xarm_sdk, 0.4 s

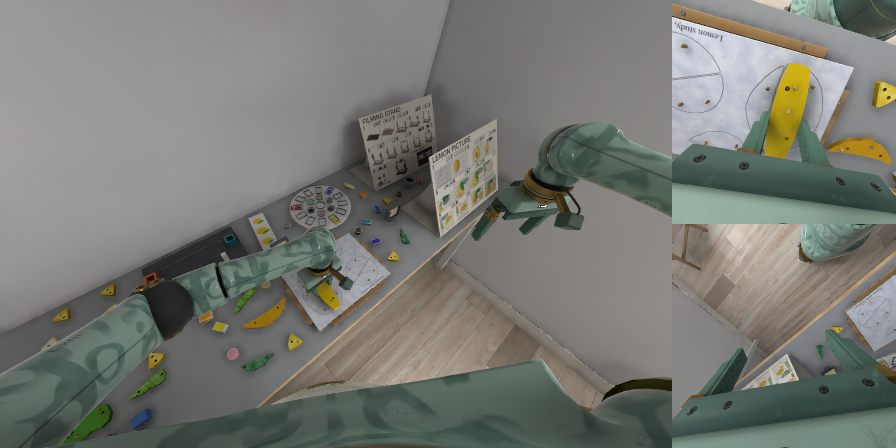R 372 -431 263, 0 0 -100, 0 100 0, 110. L 395 -9 47, 0 0 -100, -51 86 0, 39. Base. Head -8 50. Camera 113 -11 667, 64 -9 -77, -14 -99 0
right.set_servo_cartesian([372.2, -431.2, 263.3, -180.0, -0.1, -179.9])
right.set_gripper_position(850)
left.set_servo_cartesian([395.4, -8.8, 47.5, 179.9, 0.1, -149.4])
left.set_gripper_position(300)
base.move(0.0, 0.0, 0.0)
head.move(-8.1, 50.1)

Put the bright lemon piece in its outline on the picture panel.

right.set_servo_cartesian([372.2, -431.4, 263.5, -179.9, 0.0, -179.9])
left.set_servo_cartesian([395.3, -9.5, 41.9, 179.9, 0.1, -149.4])
left.set_gripper_position(202)
